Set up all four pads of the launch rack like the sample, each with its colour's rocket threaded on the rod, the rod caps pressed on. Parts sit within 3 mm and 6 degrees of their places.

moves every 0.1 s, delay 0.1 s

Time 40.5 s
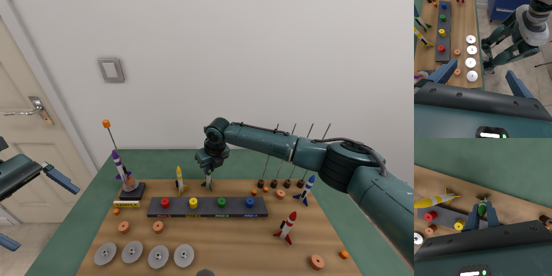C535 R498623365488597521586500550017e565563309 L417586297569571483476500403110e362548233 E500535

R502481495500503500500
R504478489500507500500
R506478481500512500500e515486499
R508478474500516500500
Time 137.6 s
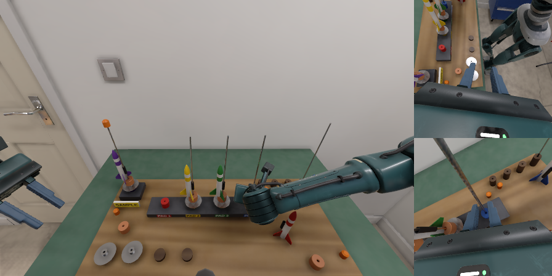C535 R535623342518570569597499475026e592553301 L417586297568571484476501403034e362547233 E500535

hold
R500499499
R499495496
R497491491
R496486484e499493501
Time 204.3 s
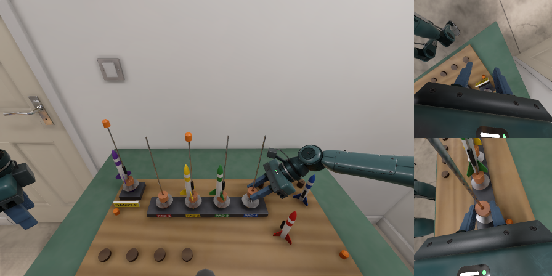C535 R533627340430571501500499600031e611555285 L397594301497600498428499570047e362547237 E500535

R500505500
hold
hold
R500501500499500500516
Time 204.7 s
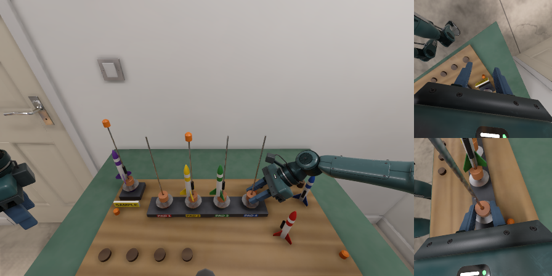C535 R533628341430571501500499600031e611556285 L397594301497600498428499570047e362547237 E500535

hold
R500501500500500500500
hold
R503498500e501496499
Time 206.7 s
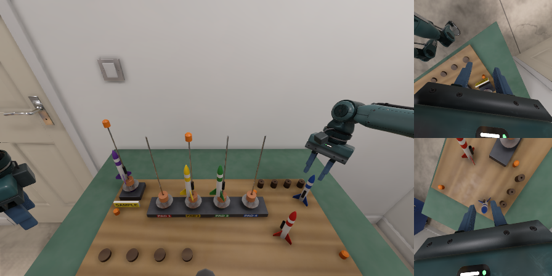C535 R586608348482597485432499573034e612539285 L397594301497600498428499570047e362547237 E500535

R503500503
hold
R500500500
hold
R500503500
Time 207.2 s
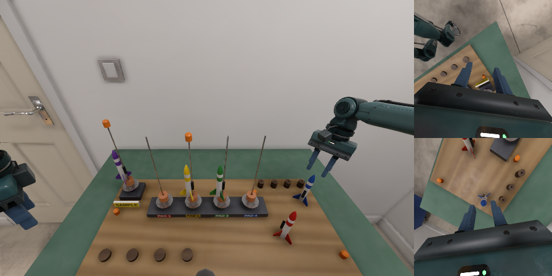C535 R588608349482597485431499573034e611539285 L397594301497600498428499570047e362547237 E500535

R500507500
R500513500
R500519500
R500522501
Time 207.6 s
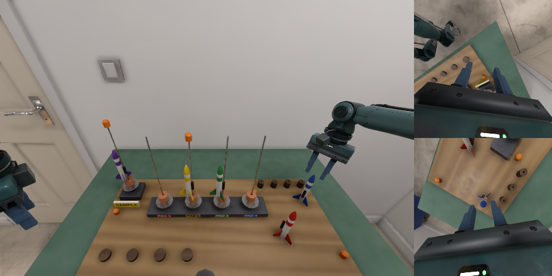C535 R588613349483597485431499573034e611542286 L397594301497600498428499570047e362547237 E500535

R500523500
R500520500
R500515500
R500509500500500499500
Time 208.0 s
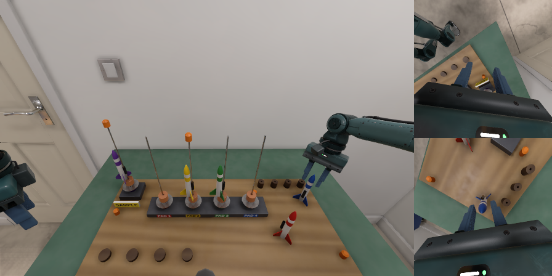C535 R588622349483597485431499573034e610546287 L397594301497600498428499570047e362547237 E500535

R500504500
hold
hold
R500500500500500500481
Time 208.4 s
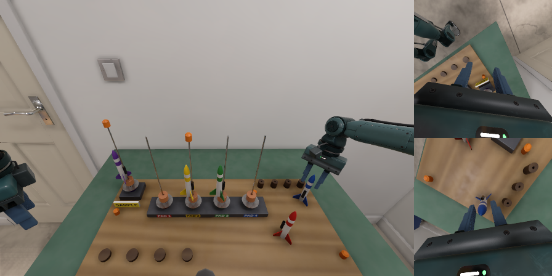C535 R588623349483597485431500573034e610546287 L397594301497600498428499570047e362547237 E500535

hold
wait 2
R500500500500500500496
hold
hold
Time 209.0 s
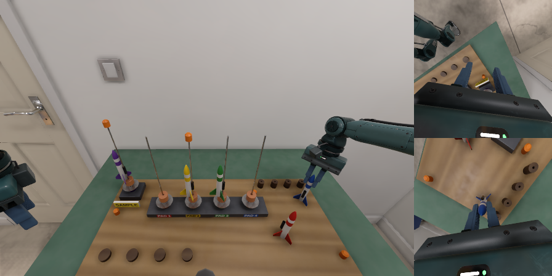C535 R588623349483597485431500573016e610546287 L397594301497600498428499570047e362547237 E500535

R500494500500500500496
R499487500500499500508
R496480497500495500500e502489497
R491476493500489500500e502486497
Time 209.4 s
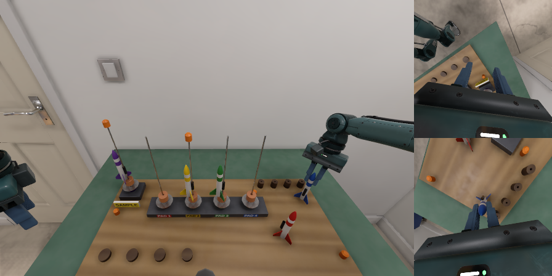C535 R586617349484597484427500569016e610544287 L397594301497600498428499570047e362547237 E500535

R486472489500479500500e501484497
R481468486500471500500
R477464483499467500500
R475462482499465500500
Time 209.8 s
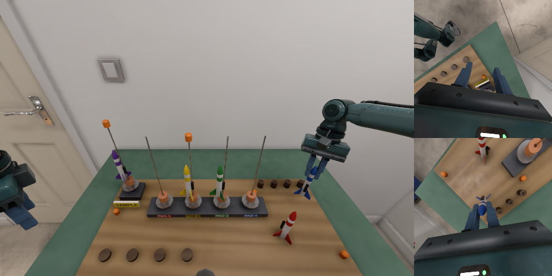C535 R579604343492597479407500538016e611537285 L397594301497600498428499570047e362547237 E500535

R474462482499465500500
R472461482499465500500e494481501
R471461482500465500500e491479503
R470462482500465500500e489479504
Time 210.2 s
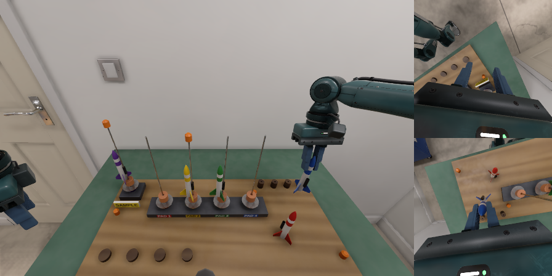C535 R567587335504597478401501485016e608529286 L397594301497600498428499570047e362547237 E500535

R469463483499465500500
R468464485499465500500
R469467487499464500500
R470469489500464500500e481481507
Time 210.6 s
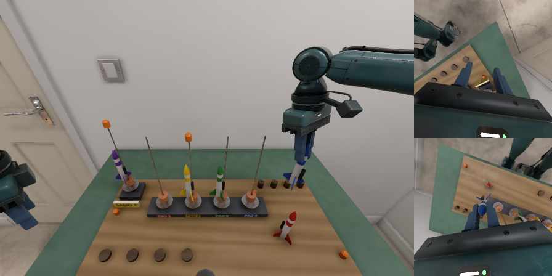C535 R553572328516597483423501436016e602521289 L397595301497600498428499570047e362547237 E500535

R470471492500464501500e479475504
R470472495500464501500e476470501
R471474499500464500500e475472501
R471474503500465500500e475479503
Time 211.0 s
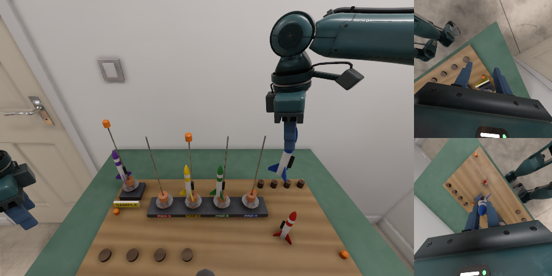C535 R540559326522597494468502405016e592510290 L397594301497600498428499570047e362547237 E500535

R471475508499472500500e473480502
R473476511500479500500e472482502
R480481511500488500500e479488502
R488487509
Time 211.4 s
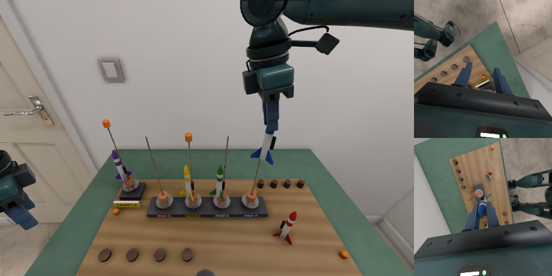C535 R529549329524597501500501400016e581502291 L397594301497600498428499570047e362547237 E500535

R496494505
hold
R500500500
R500500500
R500500501
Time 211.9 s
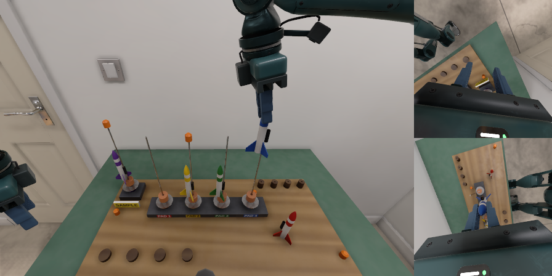C535 R527547331523597501500501400016e579502292 L397595301497600498428499570047e362547237 E500535

R502501506500499500500
R504502512
R506502518
R506503521500499500500
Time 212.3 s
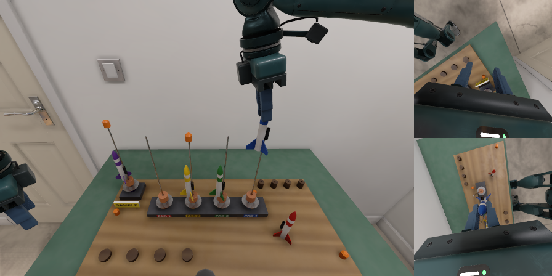C535 R529548335523597501501501400016e578504293 L397595301497600498428499570047e362547237 E500535

R505502516
R503501509
R501500504
R500501503
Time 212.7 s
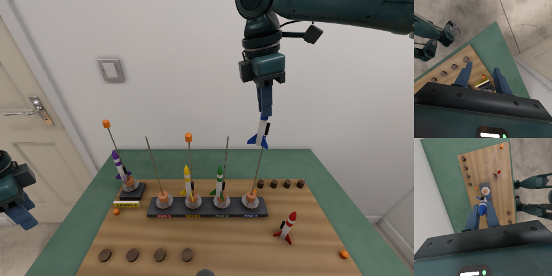C535 R530549340523597501502501400016e577505294 L397595301497600498428499570047e362547237 E500535

R500503502
R500505501
R500506500
R500505499
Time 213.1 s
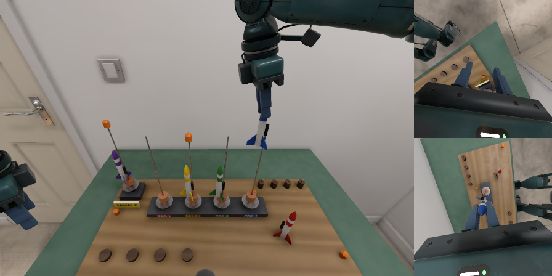C535 R530550341523597502502501400016e577506295 L397595301497600498428499570047e362547237 E500535

R500503500
R500501500
hold
hold
R500505500
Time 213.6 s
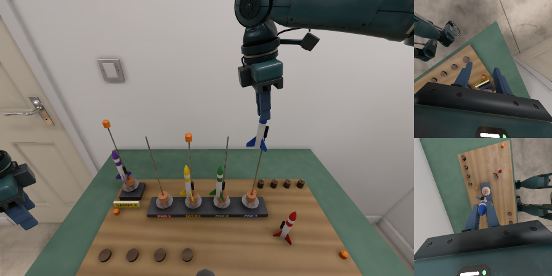C535 R530551341524597502502501400016e577506295 L397595301497600498428499570047e362547237 E500535

R500513500e502502500
R501525499e505506502
R501534498e507511504
R502542498e507515506
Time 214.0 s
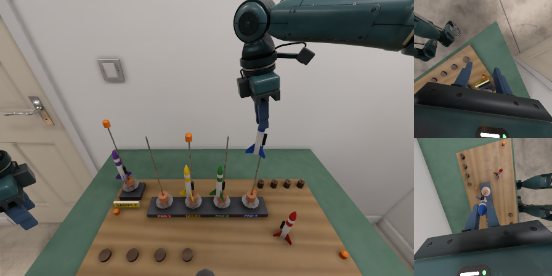C535 R531561340524597502502501400016e579509296 L397595301497600498428499570047e362547237 E500535

R502546498e507518507
R501548498e505519508
R501548499e503519508
R500548500e501520509
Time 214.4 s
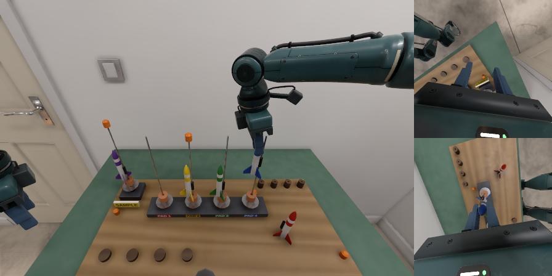C535 R531582340524597502502501400016e581517300 L397594301497600498428499570047e362547237 E500535

R500546500e499520509
R500540500e498519508
R500533500e498515506
R500521500
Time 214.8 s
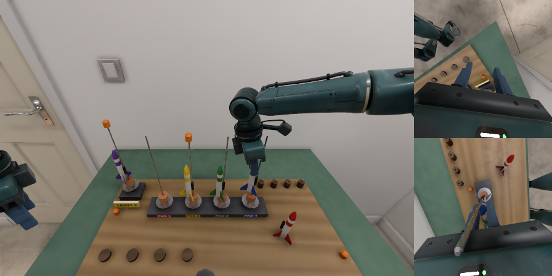C535 R531600340524597502502501400016e580525303 L397595301497600498428499570047e362547237 E500535

R500511500
R500505500
hold
R500501500
hold
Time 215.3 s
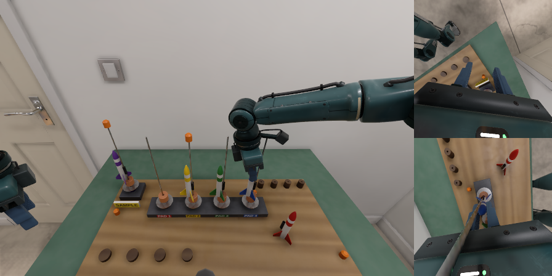C535 R531603340524597502502501400016e580526304 L397595301497600498428499570047e362547237 E500535

R500501500500500500518
hold
hold
hold
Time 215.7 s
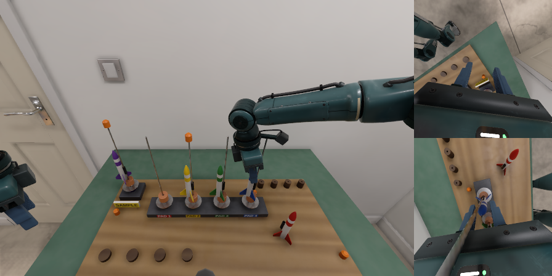C535 R531603340524597502502501400034e580526304 L397595301497600498428499570047e362547237 E500535

R500499500
R500493500
R500485500
R500474500
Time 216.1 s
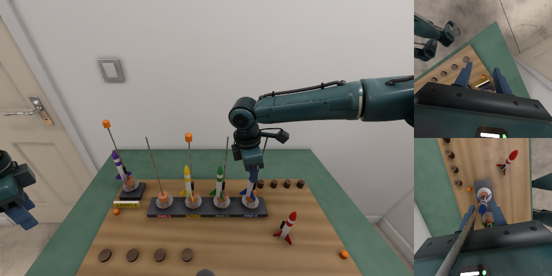C535 R531600340524597502502501400034e581525303 L397595301497600498428499570047e362547237 E500535

R500465500
R499460501500501500500e499481493
R496460503500504500500e495481494
R492468508500511500500e487487499
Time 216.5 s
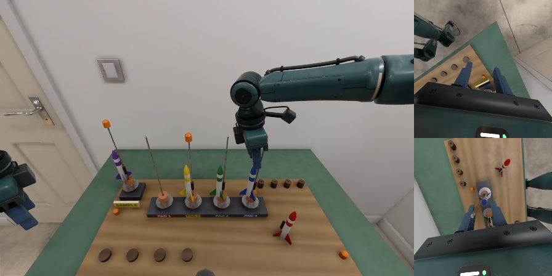C535 R530583341524597501499502400034e580518300 L397594301497600498428499570047e362547237 E500535

R489478513500520500500e481493504
R491489517500528500500e478500508
R497499520500534500500e481505508
R509508519500536500500e491510507
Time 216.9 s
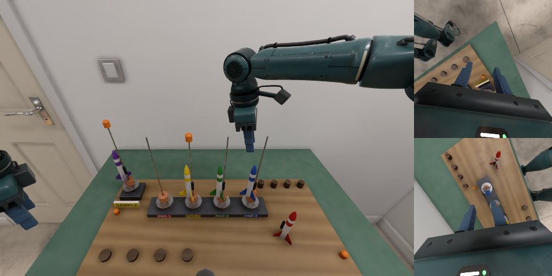C535 R527577347522597492461501408034e572517303 L397595301497600498428499570047e362547237 E500535

R520514516500536500500e503512504
R531522512500535500500e514513501
R535529508500533500500
R532537505500529500500
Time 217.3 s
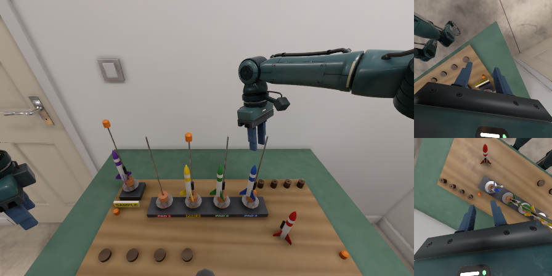C535 R539586353514597482420501440034e577523304 L397594301497600498428499570047e362547237 E500535

R526544503500525500500
R517549502500519500500e510522502
R508551502501514500500
R500552502501509500500
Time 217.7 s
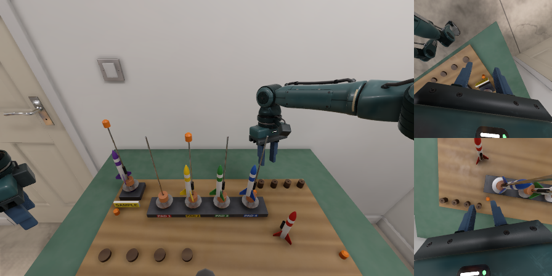C535 R547607354508597479405500468034e581533305 L397594301497600498428499570047e362547237 E500535

R496552502500506500500
R492549503500503500500e486526507
R491543503
R492531502500501500500
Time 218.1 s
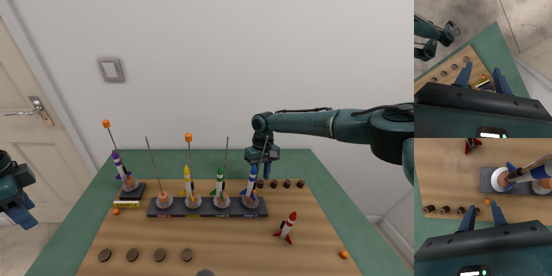C535 R545628356507597478404501473034e576545308 L397594301497600498428499570047e362547237 E500535

R495519501
R497508501501500500500
hold
hold
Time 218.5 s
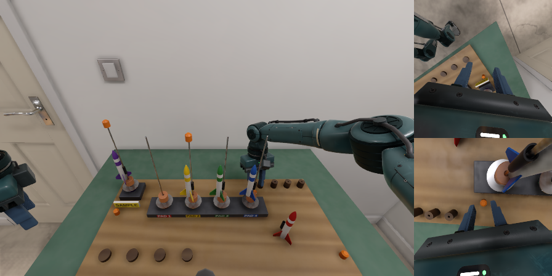C535 R543633356507597479404501474034e574549309 L397594301497600498428499570047e362547237 E500535

hold
R500505500
R500511500
R500518499
R500521500
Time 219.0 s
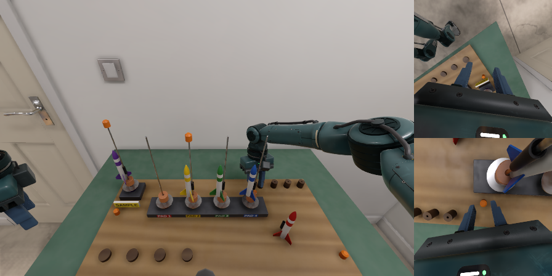C535 R543637356507597479404501474034e573552309 L397594301497600498428499570047e362547237 E500535

R500518500
R500513500
R500507500
hold
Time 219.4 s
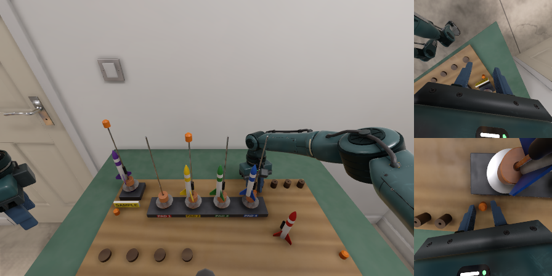C535 R543644356507597478404501474034e571556309 L397594301497600498428499570047e362547237 E500535

R500500500
R500500500500500500466
hold
hold
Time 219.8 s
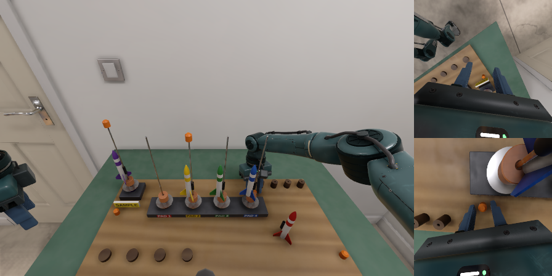C535 R543644356507597479404501474025e571556309 L397594301497600498428499570047e362547237 E500535

hold
hold
hold
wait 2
R500494500
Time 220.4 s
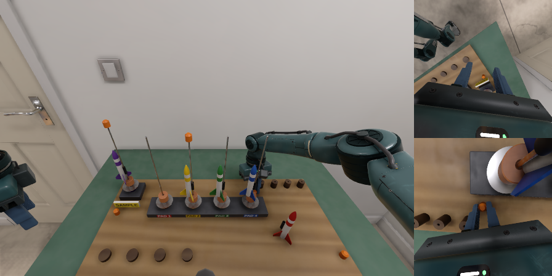C535 R543644356507597479404501474017e571556309 L397594301497600498428499570047e362547237 E500535

R500486500e502487501
R502472502
R503461503
R504453506
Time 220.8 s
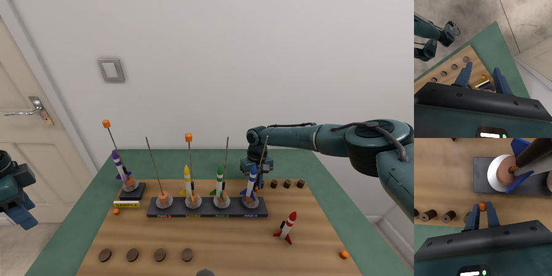C535 R544633357507598479404501474017e574548308 L397594301497600498428499570047e362547237 E500535

R506450508
R505448508e502473498
R504448508e500473497
R502448506500504500500e499475498
